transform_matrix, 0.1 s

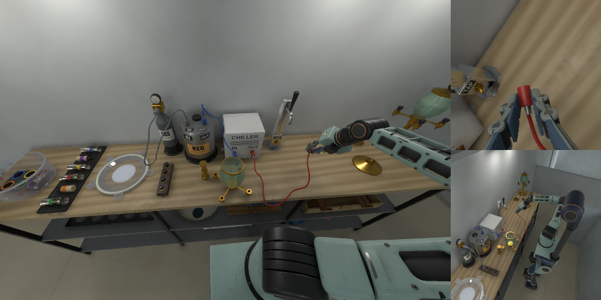R 466 -332 150, 51 1 -86, -52 -79 -32, 19. Base. Head -5 47. Camera -1 129 685, 68 -6 -73, -9 -100 0
matrix: 0.683 -0.520 0.512 0.466 -0.612 -0.791 0.012 -0.332 0.399 -0.321 -0.859 0.150; gripper: 0.019
base: 0.000 0.000 0.000
head: -0.085 0.821

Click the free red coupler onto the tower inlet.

matrix: 0.759 -0.382 0.527 0.490 -0.516 -0.847 0.129 -0.299 0.397 -0.370 -0.840 0.133; gripper: 0.000
